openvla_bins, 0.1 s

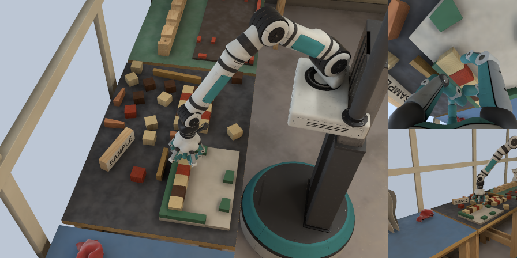R -33 112 1735, -7 65 76, -19 74 -64, 39, tips 0 28 100, 38 -13 147, 16 22 109, -16 22 109, -39 -13 147. Base. Camera 1467, -1 -66 -76

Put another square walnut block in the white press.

125 116 134 127 128 123 62 128 128 128 128 128 128 128 128 128 128 128 128 128 128 128 128 128 128
